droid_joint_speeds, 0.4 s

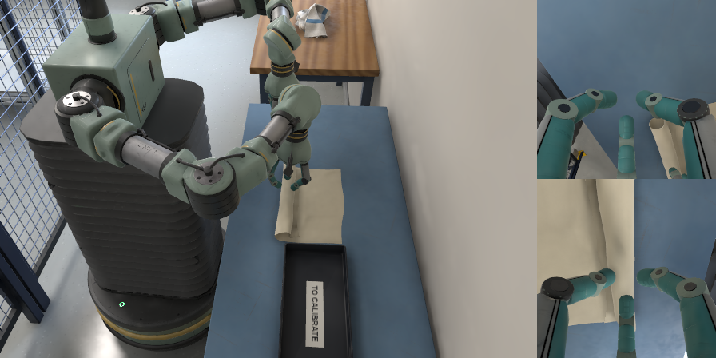R joints 88 32 -81 98 -129 125 54, 487 -150 863, -11 0 -99, -85 52 9, 27, tips 0 -22 147, 18 10 146, -19 11 147. L joints 99 25 -92 107 -117 109 59, 453 72 893, 0 0 -100, 98 21 0, 25, tips 0 20 147, 17 -10 146, -18 -10 146. Torso joints 249. Base. Camera 557 -966 1661, -10 71 -69, 99 12 -2

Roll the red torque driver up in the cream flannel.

[-0.07, 0.04, 0.01, 0.13, -0.02, -0.04, 0.08, 0.80, 0.000, 0.000, 0.000, 0.000, 0.000, 0.000, 0.000, 0.000, 0.000, 0.00, 0.00, 0.00, 0.00, 0.00, 0.00, 0.00, 0.83, 0.000, 0.000, 0.000, 0.000, 0.000, 0.000, 0.000, 0.000, 0.000, 0.000, 0.000, 0.000, 0.000]
